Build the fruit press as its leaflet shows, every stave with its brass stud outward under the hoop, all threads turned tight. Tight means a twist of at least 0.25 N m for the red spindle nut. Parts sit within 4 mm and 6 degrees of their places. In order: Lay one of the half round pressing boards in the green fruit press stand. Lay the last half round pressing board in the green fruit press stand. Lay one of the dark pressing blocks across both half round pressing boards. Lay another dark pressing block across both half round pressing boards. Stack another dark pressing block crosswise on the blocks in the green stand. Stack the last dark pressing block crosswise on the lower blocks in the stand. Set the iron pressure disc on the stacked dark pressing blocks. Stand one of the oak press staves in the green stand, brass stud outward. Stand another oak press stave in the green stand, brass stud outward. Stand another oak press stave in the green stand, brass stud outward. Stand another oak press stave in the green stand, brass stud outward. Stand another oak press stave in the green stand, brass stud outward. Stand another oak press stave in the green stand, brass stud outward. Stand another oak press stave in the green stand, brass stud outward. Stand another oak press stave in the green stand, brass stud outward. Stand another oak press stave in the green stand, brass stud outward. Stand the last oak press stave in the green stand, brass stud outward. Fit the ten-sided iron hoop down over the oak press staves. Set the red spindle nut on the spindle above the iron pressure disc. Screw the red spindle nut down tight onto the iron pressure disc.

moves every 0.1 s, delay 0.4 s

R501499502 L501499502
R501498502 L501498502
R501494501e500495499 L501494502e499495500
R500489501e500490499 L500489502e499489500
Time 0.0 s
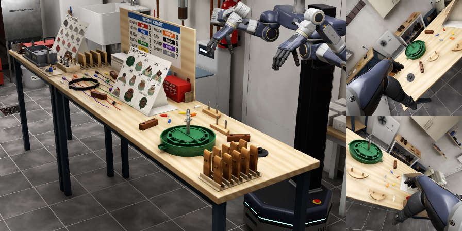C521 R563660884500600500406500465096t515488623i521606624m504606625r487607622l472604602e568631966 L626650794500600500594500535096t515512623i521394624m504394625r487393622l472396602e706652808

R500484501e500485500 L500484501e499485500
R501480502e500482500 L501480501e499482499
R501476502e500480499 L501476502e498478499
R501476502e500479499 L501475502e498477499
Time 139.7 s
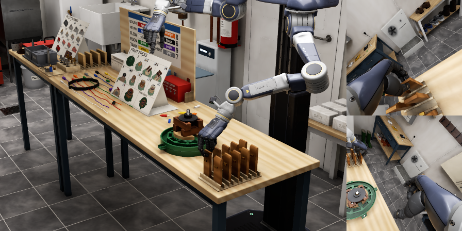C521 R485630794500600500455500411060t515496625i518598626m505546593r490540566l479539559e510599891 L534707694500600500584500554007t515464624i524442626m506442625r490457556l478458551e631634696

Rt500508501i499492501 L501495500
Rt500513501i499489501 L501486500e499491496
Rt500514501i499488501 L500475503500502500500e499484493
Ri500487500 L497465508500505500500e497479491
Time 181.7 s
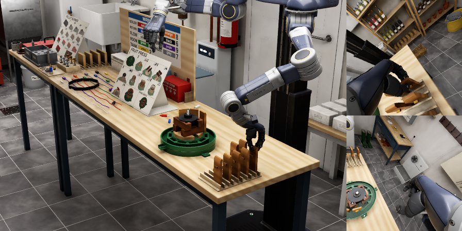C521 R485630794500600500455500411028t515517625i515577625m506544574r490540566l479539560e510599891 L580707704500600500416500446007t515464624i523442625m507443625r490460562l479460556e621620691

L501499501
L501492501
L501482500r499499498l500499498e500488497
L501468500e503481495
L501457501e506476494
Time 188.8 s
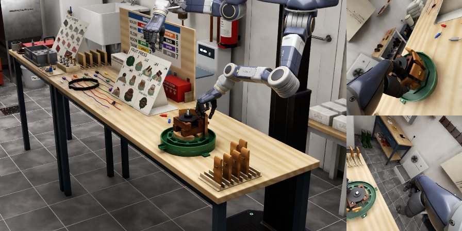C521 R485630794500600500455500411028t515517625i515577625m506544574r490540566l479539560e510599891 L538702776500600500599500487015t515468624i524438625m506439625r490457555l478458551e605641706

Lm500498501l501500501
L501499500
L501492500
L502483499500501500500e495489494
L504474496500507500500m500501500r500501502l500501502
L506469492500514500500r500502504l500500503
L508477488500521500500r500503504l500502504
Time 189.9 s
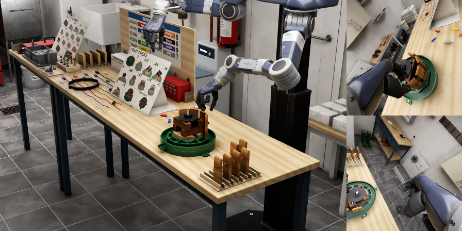C521 R484630794500600500455500411028t515517625i515577625m506544574r490540566l479539560e510599891 L539691774499600499596500472017t515469624i524438625m506437626r490459561l478459555e604632700

L504500491501515500500r500500502
L504500493500511500500l500500501e480463512
L503500493499509501500r500499501e494486505
L505502495500510500500r500499501e508508495
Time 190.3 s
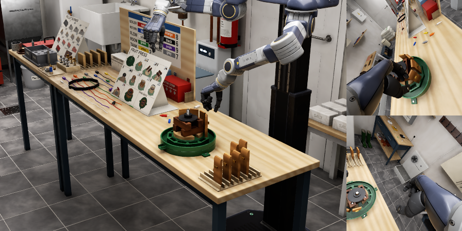C521 R485630794500600500455500411028t515517625i515577625m506544574r490540566l479539560e510599892 L544690767500600500575500434017t515469624i524438625m506437626r490461564l478460558e603605693

L507502494500513500500e526536486
L509502490500521500500
L511502484500528500500
L512501483501530500500
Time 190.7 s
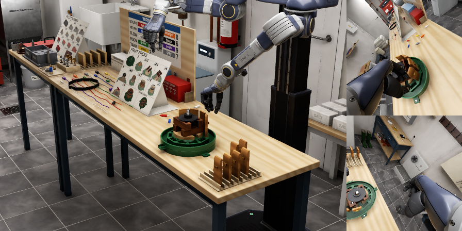C521 R484630794500600500455500411028t515517625i515577625m506544574r490540566l479539560e510599892 L545691764499600499563500422017t515469624i524438625m506437626r490460565l478460559e596589696

L512502483501530500500e505518501
L512503482500531500500
L512503480500531500500i500499500
L513503478499531500500e491503503
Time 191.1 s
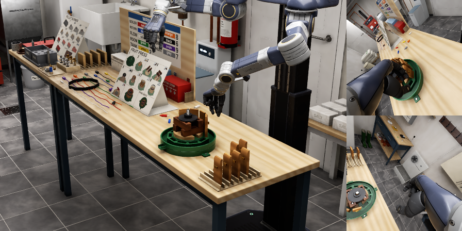C521 R485630794500600500455500411028t515517625i515577625m506544574r490540566l479539560e510599892 L548691758499600500533500406017t515469624i524438625m506437626r490460566l478460559e609606691

L515503476499530500500t500501500e488498503
L517504472499530500500e488496503
L519505468499530500500t500501500i500499500m500499500e492496502
L522505463499530500500t500501500e495496501
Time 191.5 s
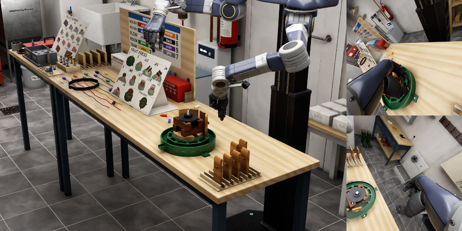C521 R485630794500600500455500411028t515517625i515577625m506544574r490540566l479539560e510599891 L553693750499600501487501401017t515469624i524437625m506437626r490460566l478460559e610613691

L524506460499529499500t500501500i500499500m500499500e500494499
L524508460499526499500e500495499
L521509465499521500500e501497499
L515509476499514500500e500500500
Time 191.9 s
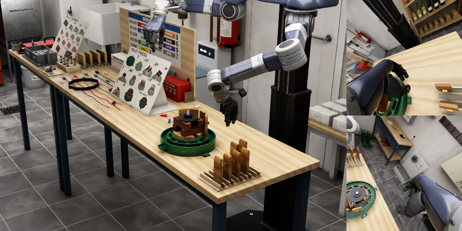C521 R485630794500600500455500411028t515517625i515577625m506544574r490540566l479539560e510599892 L561695737499600501444500417019t515470624i524436625m506436626r490460566l478460559e607611692

L509508487499508500500e500501500
L504504495500504500500
hold
hold
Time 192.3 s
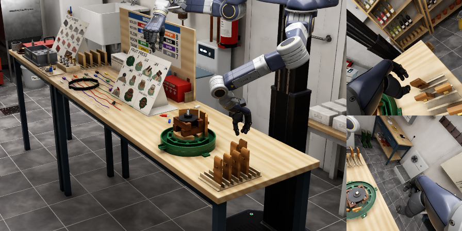C521 R485630794500600500455500411028t515517625i515577625m506544574r490540566l479539560e510599892 L570698720500600501419500442020t515471624i524436625m506436626r490460566l478460559e608609691

L501500500
L501502500
L501509500499500500500
L500515501
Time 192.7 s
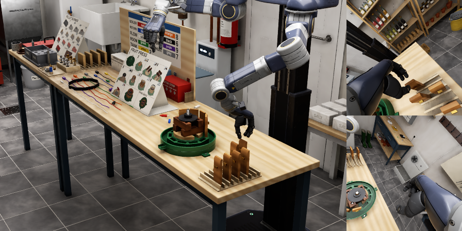C521 R485630794500600500455500411028t515517625i515577625m506544574r490540566l479539560e510599891 L571700718500600501416501446020t515471624i524436625m506436626r490460566l478460559e609609691

L500516501
L501513500
L502507501
hold
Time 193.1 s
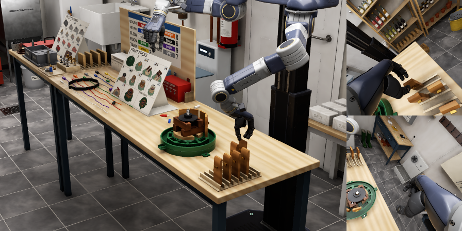C521 R485630794500600500455500411028t515517625i515577625m506544574r490540566l479539560e510599891 L571703718500600500416500446020t515471624i524436625m506436626r490460566l478460559e608611691

hold
L501500500t500495500i500505500m500506500
hold
Lt500495500i500505500m500506500
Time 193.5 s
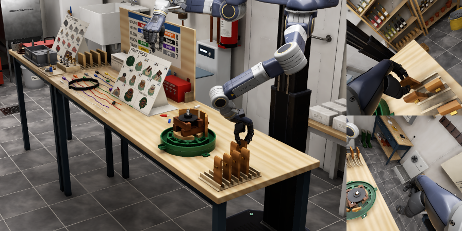C521 R485630794500600500455500411028t515517625i515577625m506544574r490540566l479539560e510599891 L571707718500600500416500446020t515471624i524436625m506436626r490460566l478460559e607615692

Lt500495500i500505500m500506499
Lt500500499i500505500m500501499
Lt500498499i500501500m500502499
Lt501489497i499503499m500505498r500500499l500500499
